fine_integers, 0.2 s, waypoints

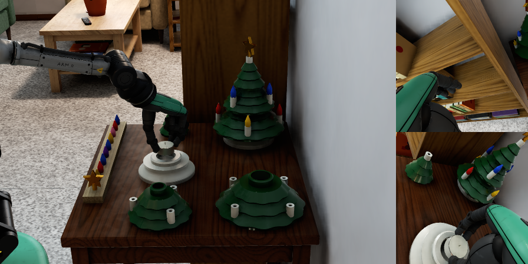R 488 -457 71, 1 0 -100, 94 34 1, 31, tips 15 23 124, 24 70 125, 6 70 125, -10 42 56, -22 42 51. L 490 -85 323, 0 0 -100, -100 0 0, 96, tips 15 12 123, 21 -106 124, 4 -106 125, -13 -107 122, -28 -104 102. Camera 169 -1526 605, 31 85 -42, 93 -36 -3
48811,-45740,7064,17924,25682,71,3144,1505,2334,12420,2363,6977,12549,630,6978,12531,-972,4222,5618,-2202,4196,5102,49012,-8452,32278,22217,-22203,-14,9600,1511,1199,12309,2108,-10569,12422,400,-10623,12529,-1252,-10686,12156,-2813,-10440,10220

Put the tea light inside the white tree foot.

48799,-45754,6358,17922,25682,69,1678,1592,3482,12236,2282,6431,12446,616,6333,12342,-984,4153,5630,-2172,4198,5096,49025,-8433,32276,22221,-22203,-10,9600,1511,1199,12309,2108,-10569,12422,400,-10623,12529,-1252,-10686,12156,-2813,-10440,10220
